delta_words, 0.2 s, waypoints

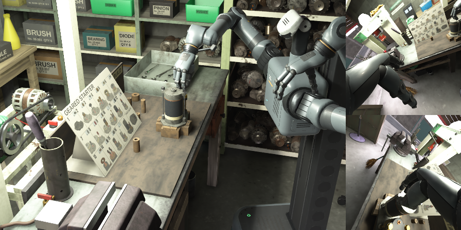R 46 806 1671, -3 100 -4, -54 -5 -84, 19, tips 17 29 124, 25 64 124, 6 65 124, -13 40 67. L 370 599 1197, 0 100 -1, 100 0 8, 96, tips 17 13 122, 29 -106 123, 6 -107 125, -18 -107 121. Base. Camera 1848, 0 49 87, 100 1 0

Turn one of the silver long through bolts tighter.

R left 1 down 1 away 1 ccw 9 open 1t500500500i500500500m500501500r500501500 L right 0 B500500500
